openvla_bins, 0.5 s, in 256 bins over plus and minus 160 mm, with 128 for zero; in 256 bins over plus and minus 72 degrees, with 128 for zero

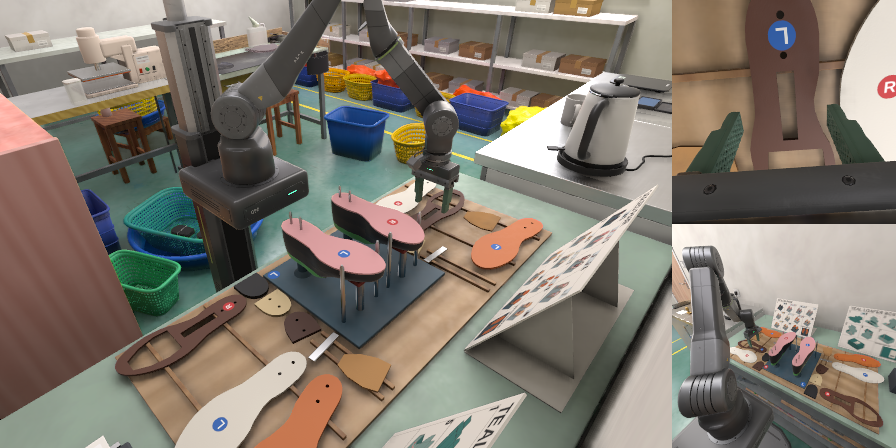R 254 -57 1117, 3 83 56, -71 -37 60, 72. Base. Camera 650, -3 -83 -56

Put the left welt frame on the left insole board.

129 148 141 128 128 128 166 128 128 128
